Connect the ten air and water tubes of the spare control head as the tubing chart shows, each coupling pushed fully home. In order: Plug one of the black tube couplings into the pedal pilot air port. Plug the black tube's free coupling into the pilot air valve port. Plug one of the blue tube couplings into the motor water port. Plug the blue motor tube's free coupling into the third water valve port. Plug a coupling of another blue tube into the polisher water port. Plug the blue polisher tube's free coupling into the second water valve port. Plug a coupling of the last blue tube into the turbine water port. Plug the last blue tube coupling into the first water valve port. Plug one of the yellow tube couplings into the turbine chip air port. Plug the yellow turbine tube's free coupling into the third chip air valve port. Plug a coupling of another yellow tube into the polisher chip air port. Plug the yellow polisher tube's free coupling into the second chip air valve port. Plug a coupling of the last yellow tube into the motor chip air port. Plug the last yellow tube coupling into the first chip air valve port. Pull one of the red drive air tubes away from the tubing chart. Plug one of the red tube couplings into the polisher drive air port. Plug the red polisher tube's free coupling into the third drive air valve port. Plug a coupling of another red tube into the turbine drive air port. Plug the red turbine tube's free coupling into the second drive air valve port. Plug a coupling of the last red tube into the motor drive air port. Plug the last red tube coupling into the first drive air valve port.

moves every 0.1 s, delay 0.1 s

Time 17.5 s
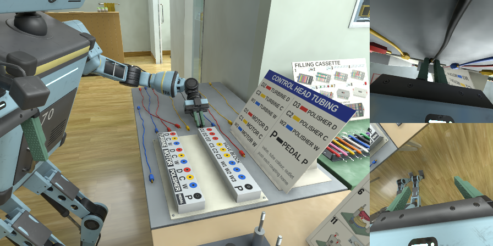C528 R442555309500600500493500400110e392537263 L517628486520557421597500525014e430587536

L500465489506508501500
L499460482511515502500
L499462469516519502500
L498468457519522501500
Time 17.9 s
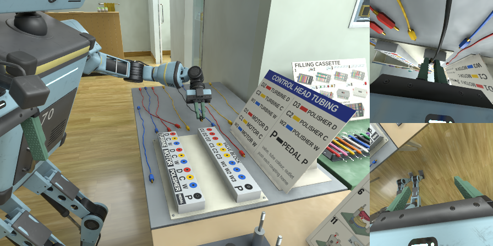C528 R442555309500600500493500400110e392537263 L517613480508567426599499510014e435581536

L497477450520524500500
L497485448520524498500
L497491447520525496500
L497494448519525494500
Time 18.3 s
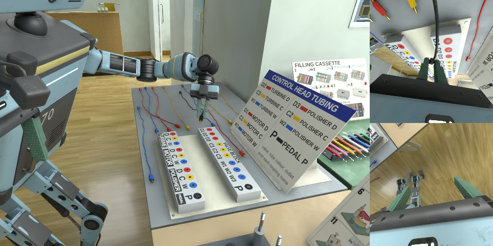C528 R442555309500600500493500400110e392537263 L515605458487585450597500475014e453576523

L497495449518525492500
L497495449518525490500e530483454
L497495449518525488500e526480454
L497495450516525487500e522474456
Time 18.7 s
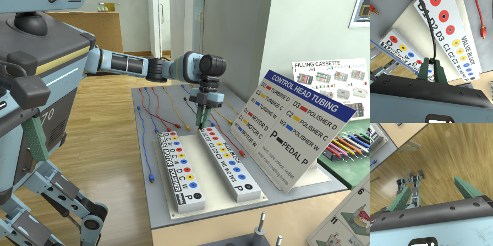C528 R442555309500600500493500400110e392537263 L513603436486597481581500442014e468570503

L496495449515526485500e518475456
L497494450513525484500
L497495449511525483500
L497494448510525482500
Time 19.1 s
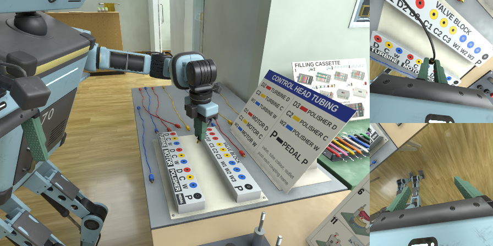C528 R442555309500600500493500400110e392537263 L512601415506600504554500416014e476560483

L496495445508526481500
L496496444506525480500e501488460
L496499442504524480500e498490462
L497504443502523481500e496496464
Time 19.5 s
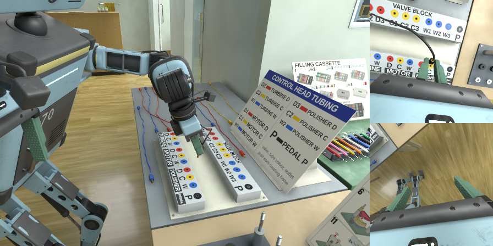C528 R442555309500600500493500400110e392537263 L510599391537593508519500402014e477555465

L497515451500521483500e495507472
L498525463500517487500e494518481
L499527479499509492500
L499526491499503497500
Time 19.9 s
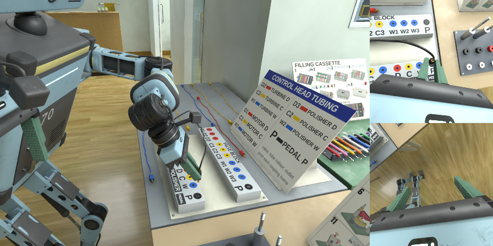C528 R442555309500600500493500400110e392537263 L509606372557582496491501400014e475558452

L500516498
L500506500
hold
hold
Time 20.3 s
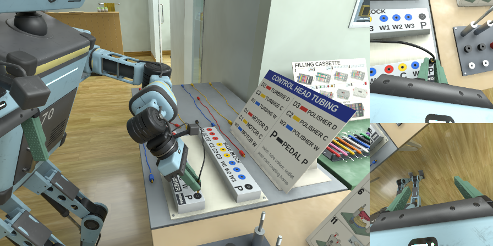C528 R442555309500600500493500400110e392537263 L509611371558581495490500400014e473562451

L500500500
L500501500
L499505500500500499500
L499509500500500498500
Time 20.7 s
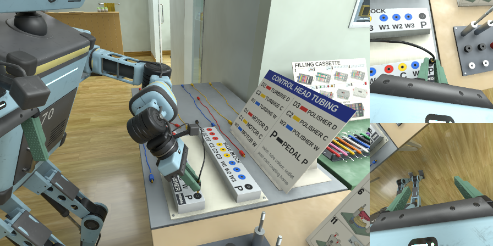C528 R442555309500600500493500400110e392537263 L509612371558581495491500400014e473562451

L499509500
L499508500
L499509500
L499510500500500501500
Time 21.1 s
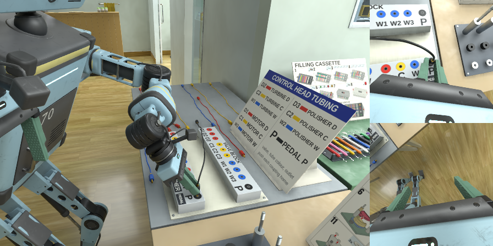C528 R442555309500600500493500400110e392537263 L508615371559580495491500400014e473564450

L499508500
hold
hold
L499512501501500503500
L499518501501500504500
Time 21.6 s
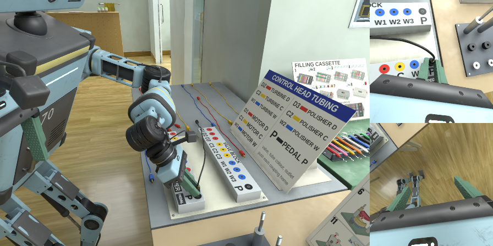C528 R442555309500600500493500400110e392537263 L508617371560580495491500400014e473565450

L499517501
hold
L499506500500500502500e501498500
L499500499500500500500
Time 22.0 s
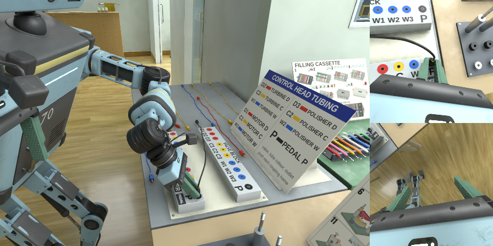C528 R442555309500600500493500400110e392537263 L508618371559581495491500400014e472566450

L499498499
hold
hold
hold
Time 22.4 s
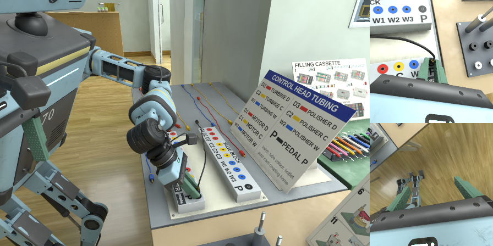C528 R442555309500600500493500400110e392537263 L508618371559581495491501400014e473565450

hold
L500500500
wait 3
L500500500500500500510
L500500500500500500509
hold
